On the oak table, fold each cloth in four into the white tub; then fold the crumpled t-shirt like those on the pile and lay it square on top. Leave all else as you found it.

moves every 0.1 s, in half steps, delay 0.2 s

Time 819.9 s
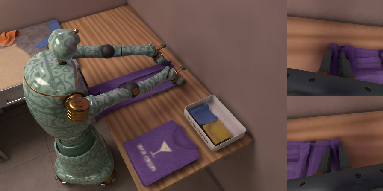C550 R557794529550577539562500421018e476738461 L536795575561577520531500405018e434738546

R495502504499500502495 L500502497500500500496
R495502504 L502500494
R495502504500500500495 L502500494500500500495
R494502505500500500500 L501502496
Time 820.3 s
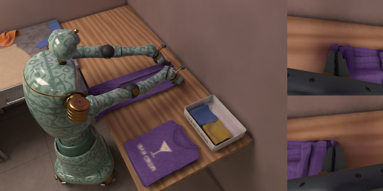C550 R557794529551577539561499421005e476738461 L536795574561577520531500405005e434739546

R495502504 L501502496
L501500496
hold
hold
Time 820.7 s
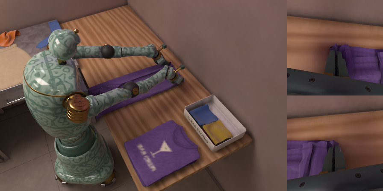C550 R556794530551577539561499421003e475738462 L537795573561577520531500405003e434738545

hold
R492486497498492499500 L492486497502508501500
R486470492497484498500 L482470495504516501500
R480462486498480496500 L473462496504520501500
R474460484496474495500 L470458491504526501500
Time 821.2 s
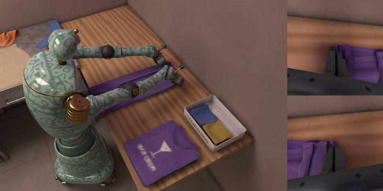C550 R556794530550577539563499422003e476741460 L536794572561577519529501404003e433740547

R468462483496470495500 L469460485506532502500e463520550
R468464483495468497500 L467464484507534500500e465514546
R465464483495466497500 L465466483506534502500
R465462483496466495500e510514465 L465462483506534502500
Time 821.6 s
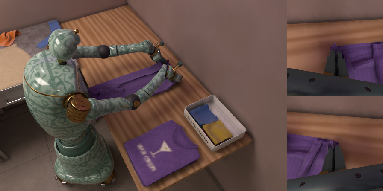C550 R551786527545577546575495434003e477753450 L531786571563577512512505401003e424749559

R465466483496466495500 L465464483507534500500
R467470484495466494500 L467468484508534499500
R466470486496468492500 L467472484507532497500
R467470484499470492500 L466472486507530497500
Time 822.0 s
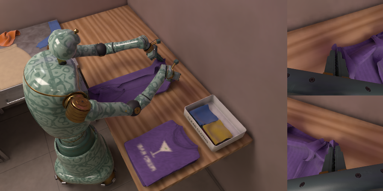C550 R545780524538576552587491451003e478757443 L525779568564577502491509401003e418750567

R465472483499470492500 L467472484507530497500
R465474483499470492500 L465472483508530499500
R467472484497470490500 L465474483510530497500
R467472481497470490500 L464474485508530496500
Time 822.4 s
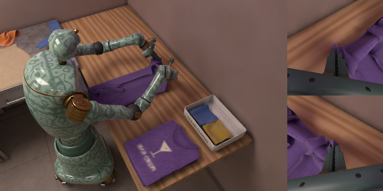C550 R537773521529576559595484474003e478759438 L517773564565576490468516407003e412752572

R464474482497468490500 L463474484508530496500
R456474479497468490500 L458472480511532495500
R448474476496468488500 L448474476513532495500
R445474474496468485500 L445474474513532495500
